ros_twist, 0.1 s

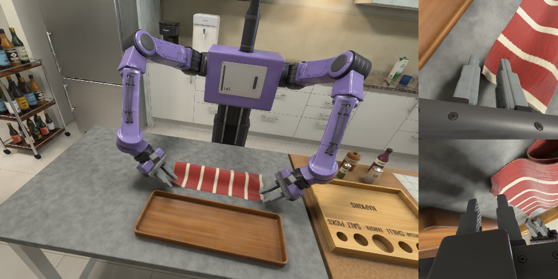R 543 -213 34, 0 64 -77, -89 35 30, 24. L 542 134 34, 0 -64 -77, -88 -36 30, 24. Base. Camera 1047 -55 584, -82 -5 -56, -13 99 10

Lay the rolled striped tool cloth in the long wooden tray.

right_twist: {linear: {x: -0.111, y: -0.016, z: 0.099}, angular: {x: -0.84, y: -0.38, z: 0.62}}
right_gripper: {position: 0.024}
left_twist: {linear: {x: -0.111, y: 0.016, z: 0.103}, angular: {x: 0.84, y: -0.40, z: -0.64}}
left_gripper: {position: 0.024}
cmd_vel: {linear: {x: 0.000, y: 0.000}, angular: {z: 0.00}}
